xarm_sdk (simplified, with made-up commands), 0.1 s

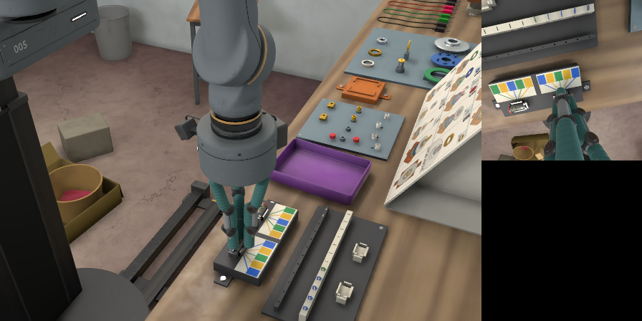R 522 -35 848, 1 3 -100, 51 -86 -2, 11. Camera 760 -522 1391, -35 72 -60, 90 43 -1
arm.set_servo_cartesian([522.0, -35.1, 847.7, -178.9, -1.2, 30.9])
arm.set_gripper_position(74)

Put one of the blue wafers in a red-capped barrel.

arm.set_servo_cartesian([522.2, -35.0, 847.5, -178.9, -1.2, 30.9])
arm.set_gripper_position(56)
